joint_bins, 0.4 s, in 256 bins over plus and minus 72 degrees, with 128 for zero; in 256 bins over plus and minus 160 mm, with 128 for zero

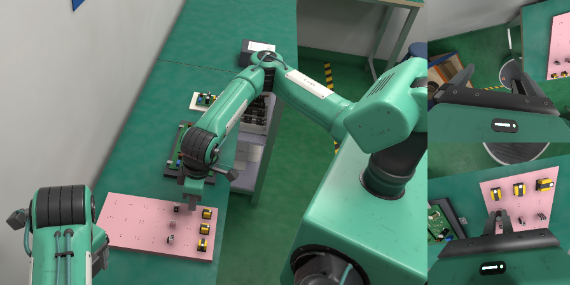R joints 88 25 -94 118 -94 86 -110, 443 -32 56, -1 0 -100, -40 92 0, 14. L joints 109 75 -90 122 104 -103 49, 440 376 223, 0 0 -100, 0 -100 0, 110. Torso joints 544. Camera 109 632 915, 31 -69 -65, -86 -49 11

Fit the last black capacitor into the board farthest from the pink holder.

130 138 131 128 131 130 158 1 128 128 128 128 128 128 128 255 128
